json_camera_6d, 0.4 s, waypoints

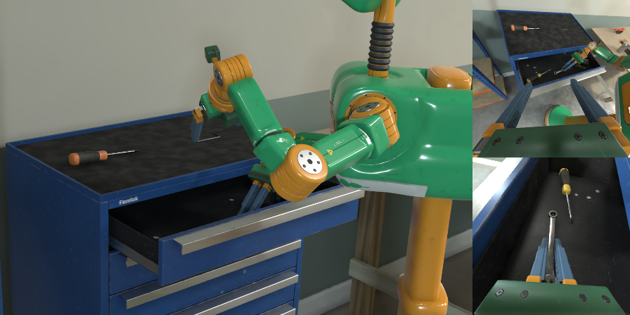R 20 146 1919, -48 82 -31, -78 -23 58, 13. L -37 -57 1511, -14 36 92, 90 -34 27, 80. Camera 1613, 5 -95 -32
{"right": {"position": [0.020, 0.146, 1.919], "rotation": [-0.407, -0.524, -0.748, -0.778, -0.231, 0.585], "gripper": 0.013}, "left": {"position": [-0.037, -0.057, 1.511], "rotation": [-0.412, -0.866, 0.282, 0.901, -0.341, 0.270], "gripper": 0.080}}

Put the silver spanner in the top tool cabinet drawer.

{"right": {"position": [0.019, 0.164, 1.926], "rotation": [-0.411, -0.517, -0.751, -0.778, -0.231, 0.584], "gripper": 0.000}, "left": {"position": [-0.036, -0.057, 1.511], "rotation": [-0.413, -0.866, 0.282, 0.900, -0.342, 0.269], "gripper": 0.080}}
